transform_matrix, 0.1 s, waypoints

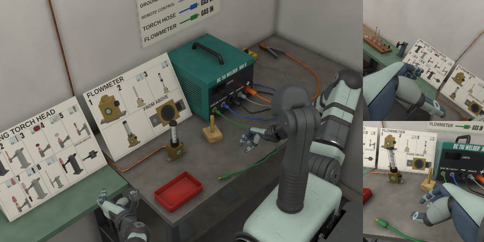R 426 -350 95, 32 61 -72, 90 -44 3, 14, tips 13 21 105, 13 58 105, 5 36 63, -8 34 55. L 491 205 295, 51 -83 -23, -83 -54 13, 81, tips 13 10 103, 18 -89 104, 3 -89 105, -11 -90 102. Base. Camera -277 737 1322, 52 -56 -65, -76 -65 -6
right matrix: 0.299 0.898 0.324 0.426 0.656 -0.440 0.613 -0.350 0.693 0.029 -0.720 0.095; gripper: 0.014; thumb: 0.013 0.021 0.105; index: 0.013 0.058 0.105; middle: 0.005 0.036 0.063; ring: -0.008 0.034 0.055
left matrix: 0.229 -0.831 0.507 0.491 -0.126 -0.542 -0.831 0.205 0.965 0.127 -0.229 0.295; gripper: 0.081; thumb: 0.013 0.010 0.103; index: 0.018 -0.089 0.104; middle: 0.003 -0.089 0.105; ring: -0.011 -0.090 0.102
base: 0.000 0.000 0.000

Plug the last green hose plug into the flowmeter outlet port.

right matrix: 0.301 0.896 0.326 0.426 0.652 -0.443 0.615 -0.351 0.696 0.028 -0.717 0.094; thumb: 0.013 0.020 0.104; index: 0.012 0.058 0.105
left matrix: 0.228 -0.831 0.507 0.491 -0.129 -0.542 -0.830 0.203 0.965 0.124 -0.231 0.296
base: -0.004 0.045 0.000
